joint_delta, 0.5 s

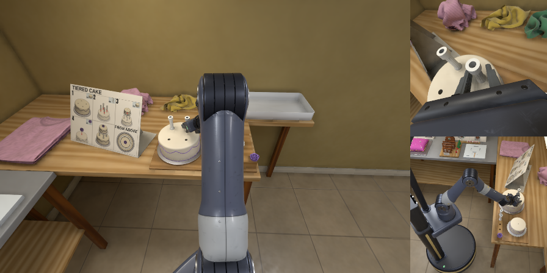R joints 39 43 86 -93 -29 -110, 609 -297 137, 82 -2 -57, -3 -100 0, 34. Torso joints 519. Base. Camera 5 98 693, 57 -48 -66, -64 -77 0

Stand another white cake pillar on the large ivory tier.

R550419587482462483500 B500500500
